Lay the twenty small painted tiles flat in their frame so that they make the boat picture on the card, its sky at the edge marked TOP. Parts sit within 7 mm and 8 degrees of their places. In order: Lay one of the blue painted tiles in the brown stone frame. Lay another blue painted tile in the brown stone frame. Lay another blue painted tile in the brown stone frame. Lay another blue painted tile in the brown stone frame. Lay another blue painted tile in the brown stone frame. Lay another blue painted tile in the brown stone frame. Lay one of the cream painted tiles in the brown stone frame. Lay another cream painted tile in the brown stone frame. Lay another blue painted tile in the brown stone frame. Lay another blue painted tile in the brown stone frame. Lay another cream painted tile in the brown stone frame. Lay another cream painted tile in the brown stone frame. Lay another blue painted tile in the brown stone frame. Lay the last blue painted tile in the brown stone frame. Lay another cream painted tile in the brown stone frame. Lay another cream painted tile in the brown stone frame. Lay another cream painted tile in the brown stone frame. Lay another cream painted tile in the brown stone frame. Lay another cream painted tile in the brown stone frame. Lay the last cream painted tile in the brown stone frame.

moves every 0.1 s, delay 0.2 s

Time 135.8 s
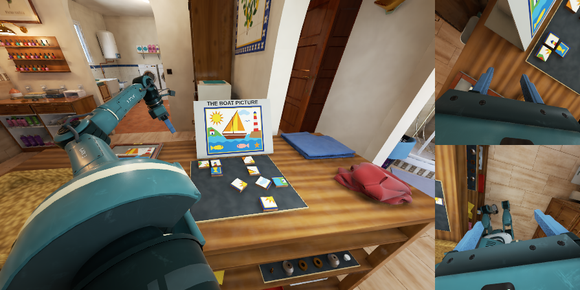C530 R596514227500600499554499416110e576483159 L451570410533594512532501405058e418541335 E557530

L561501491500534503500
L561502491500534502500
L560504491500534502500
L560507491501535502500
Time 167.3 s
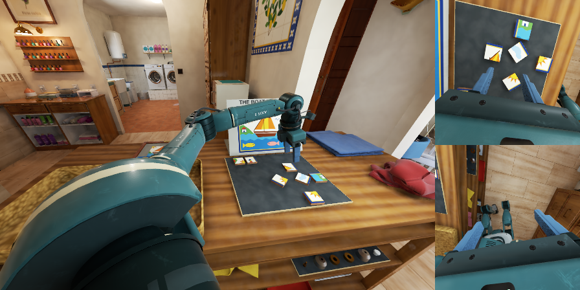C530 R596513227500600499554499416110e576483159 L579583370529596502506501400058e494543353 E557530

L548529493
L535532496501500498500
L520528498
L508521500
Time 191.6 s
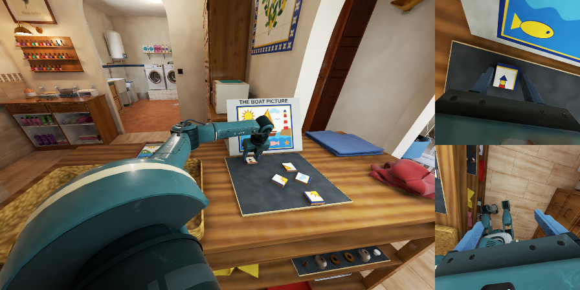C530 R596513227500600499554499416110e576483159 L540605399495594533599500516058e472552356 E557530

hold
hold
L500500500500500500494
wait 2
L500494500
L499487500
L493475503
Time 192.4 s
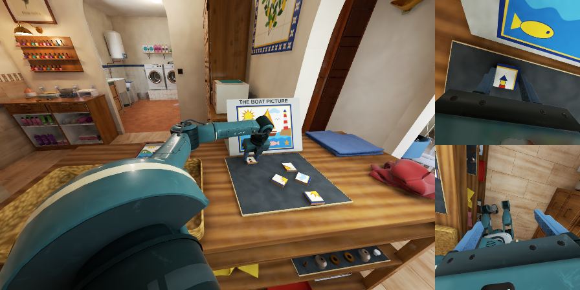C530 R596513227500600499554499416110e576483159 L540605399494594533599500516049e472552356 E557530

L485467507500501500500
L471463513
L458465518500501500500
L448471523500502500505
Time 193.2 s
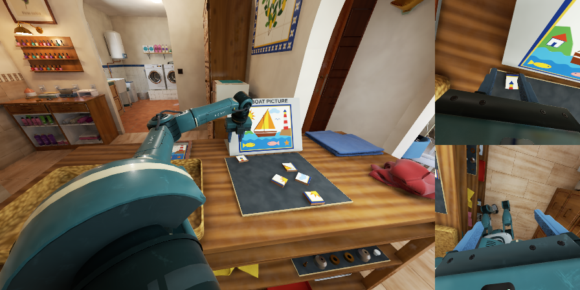C530 R596513227500600499554499416110e576483159 L513582411496594533599500513045e451544353 E557530

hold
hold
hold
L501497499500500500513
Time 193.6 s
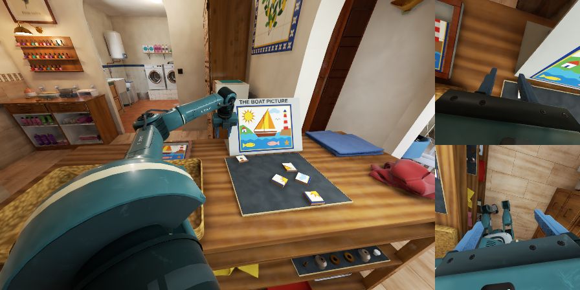C530 R596513227500600499554499416110e576483159 L505581415496594533599500512045e448544353 E557530

L505495497
L515496492500498500500
L525500487500496500500
L536504482500495500500
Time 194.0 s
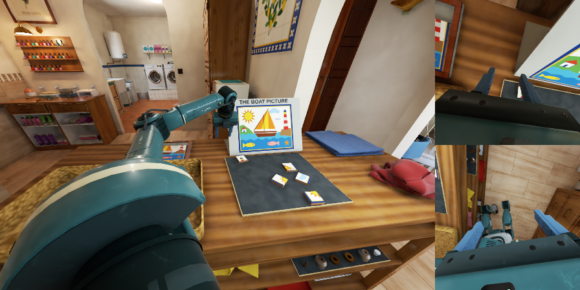C530 R596513227500600499554499416110e576483159 L507580414496594533599500512058e450544353 E557530

L541510478500495500500
L537523480500495500500
L528536484500496500500
L518539491
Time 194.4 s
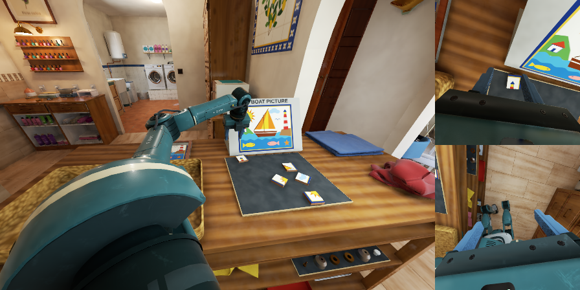C530 R596513227500600499554499416110e576483159 L522582406494594533598499519058e460546355 E557530

L509533495500499500500
L504523498
L501515499
L500507500
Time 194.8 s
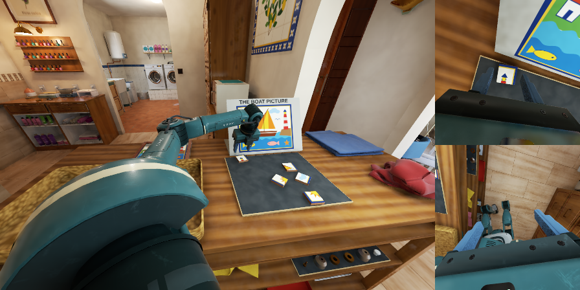C530 R596513227500600499554499416110e576483159 L528597402492594533597500523058e464550355 E557530

hold
hold
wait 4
L500502500
L500505500500499500500
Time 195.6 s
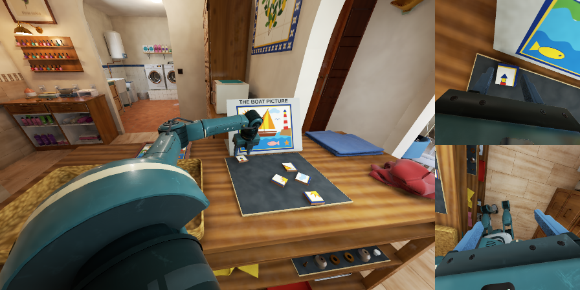C530 R596513227500600499554499416110e576483159 L528600402493594533597500522058e463551355 E557530

L500508501500497500500
L501510501500496500500
L501510501
L500507500
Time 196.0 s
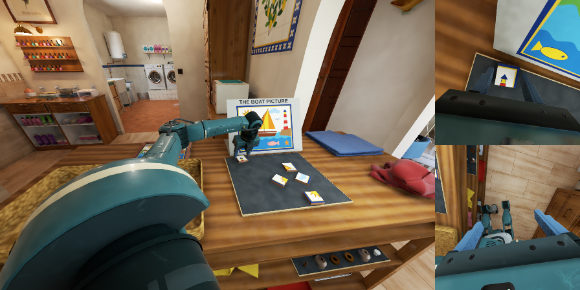C530 R596513227500600499554499416110e576483159 L529603402492594532597500526058e464552355 E557530

hold
L500501500
hold
L500500500500500500487
hold
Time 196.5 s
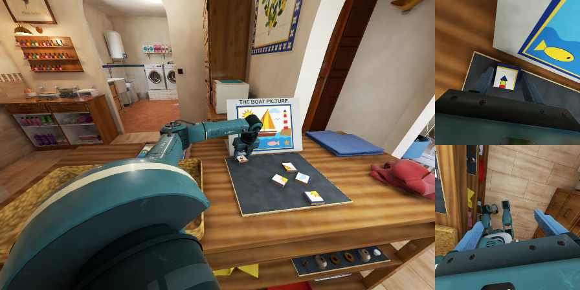C530 R596513227500600499554499416110e576483159 L529605403492594532596500526058e464552355 E557530

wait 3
L500500500500500500494
hold
hold
L500495500
L500488500
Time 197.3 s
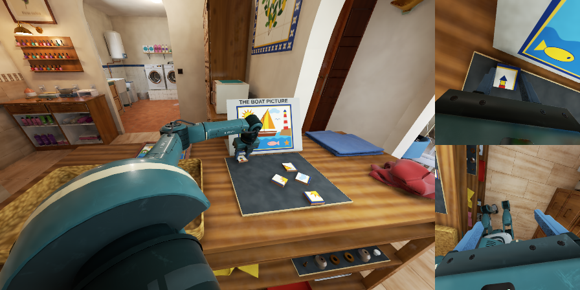C530 R596513227500600499554499416110e576483159 L528605403492594532596500526049e464552355 E557530

L496478502
L489470505500501500500
L477465511500502500500
L465465516500503500500
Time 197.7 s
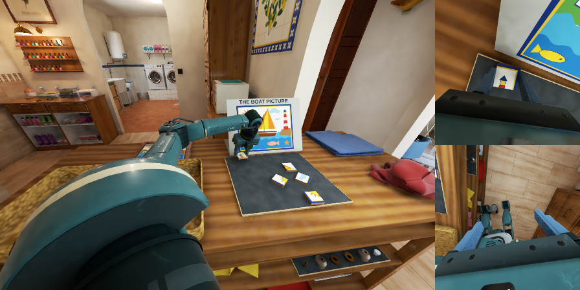C530 R596513227500600499554499416110e576483159 L527596403492594532597499526049e463550355 E557530

L455470520500503500500
L450476523500503500500
L447483525500504500500
L446489525500504500500
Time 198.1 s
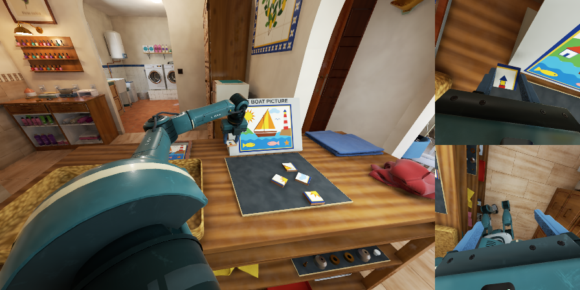C530 R596513227500600499554499416110e576483159 L509584411493594533598499521049e451545353 E557530

L446494525500504500500
L446497525500504500500
L445501526500504501500
L446506526501504500500
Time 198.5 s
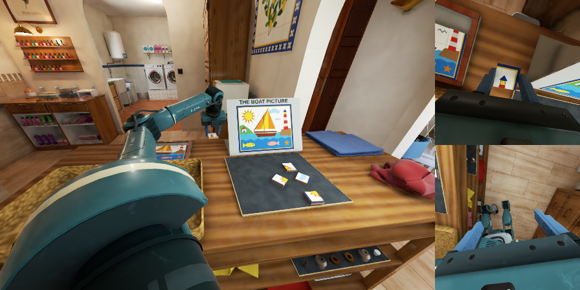C530 R596513227500600499554499416110e576483159 L486581422496594533599499515049e440543349 E557530

L446511525501503500500
L447515524500503500500
L452522523500504500500
L457528521500504500500
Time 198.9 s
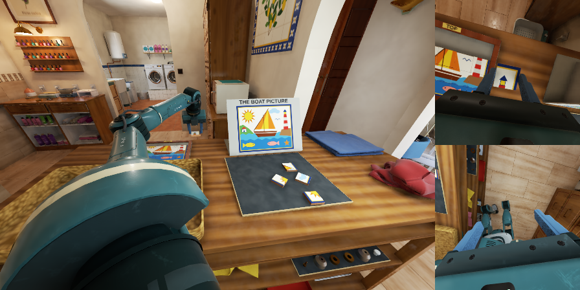C530 R596513227500600499554499416110e576483159 L463585433497594533599499510049e435543347 E557530

L468530515
L479529509501501501500
L490523505
L497516502
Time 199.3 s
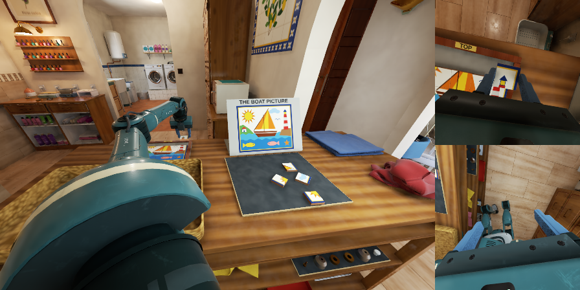C530 R596513227500600499554499416110e576483159 L449597440498594533600500507049e436544348 E557530

L500508500
hold
hold
hold
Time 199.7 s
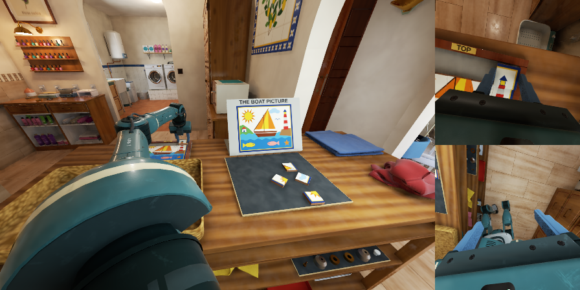C530 R596513227500600499554499416110e576483159 L448601440498594534600500507049e437545348 E557530

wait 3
L499501501
L499502501499501500500
L499503501
L499504501
L499505501
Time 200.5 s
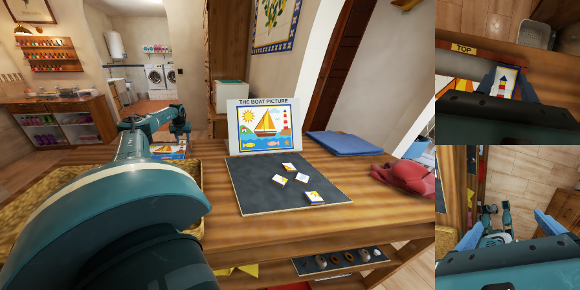C530 R596513227500600499554499416110e576483159 L447602441498594533600500506049e438545348 E557530

L500505500
L500504500
L500503500
L500502500
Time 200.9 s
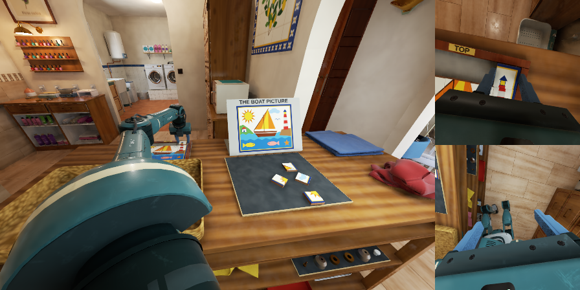C530 R596513227500600499554499416110e576483159 L447604441498594533600500506049e438546349 E557530

L501501500
L502500500
hold
hold
